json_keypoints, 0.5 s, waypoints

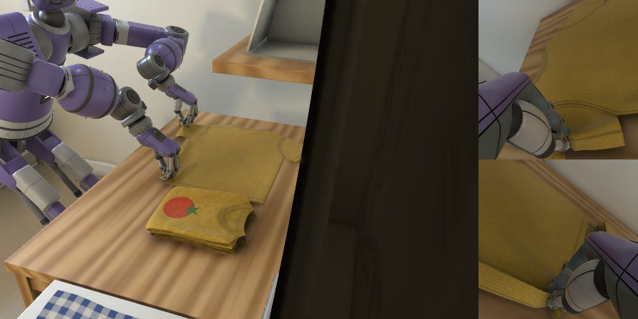R 537 -156 21, 0 0 -100, 100 0 0, 0, tips 15 40 125, 22 51 126, 5 51 126, -12 47 122. L 461 144 37, -1 0 -100, -89 -46 1, 0, tips 15 -38 125, 21 -51 126, 5 -50 125, -12 -47 122. Base. Camera 980 -996 592, -24 84 -49, 96 29 3
{"right": {"points": [536.7, -155.9, 141.2, 526.8, -156.1, 21.2, 546.8, -156.2, 21.2], "thumb": [14.9, 40.3, 125.3], "index": [21.8, 51.3, 126.0], "middle": [5.5, 50.9, 125.7], "ring": [-12.5, 47.0, 122.0]}, "left": {"points": [462.3, 144.2, 156.8, 452.4, 139.2, 36.9, 470.1, 148.4, 36.7], "thumb": [15.2, -38.0, 125.0], "index": [21.3, -51.5, 125.9], "middle": [5.3, -50.3, 125.1], "ring": [-12.4, -47.0, 121.9]}, "base": [0.0, 0.0, 0.000]}

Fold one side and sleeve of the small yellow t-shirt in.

{"right": {"points": [546.4, -155.9, 152.5, 531.6, -156.0, 33.0, 551.6, -156.1, 32.2], "thumb": [20.0, 80.5, 102.9], "index": [18.2, 27.1, 114.1], "middle": [5.1, 38.8, 118.8], "ring": [-12.5, 47.8, 122.0]}, "left": {"points": [485.1, 145.4, 192.1, 471.0, 139.2, 72.7, 489.4, 146.9, 71.7], "thumb": [19.8, -77.7, 103.2], "index": [18.6, -27.1, 113.6], "middle": [4.9, -40.4, 119.6], "ring": [-12.4, -46.9, 121.9]}}
